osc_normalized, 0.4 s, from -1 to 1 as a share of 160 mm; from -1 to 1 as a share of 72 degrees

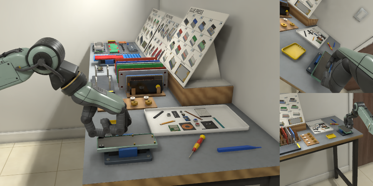R 473 -183 55, 2 -1 -100, 92 -39 3, 3, tips 22 40 128, 24 72 130, 7 53 90, -13 49 79. Base. Camera 201 -787 425, 49 80 -35, 85 -52 0

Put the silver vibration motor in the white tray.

[-0.115, -0.023, -0.056, -0.003, -0.007, 0.002, 0.95, 0.000, 0.000, 0.000, 0.000, 0.000, 0.000, 0.000, 0.000, 0.000, 0.000, 0.000, 0.000, 0.000, 0.000, 0.000]
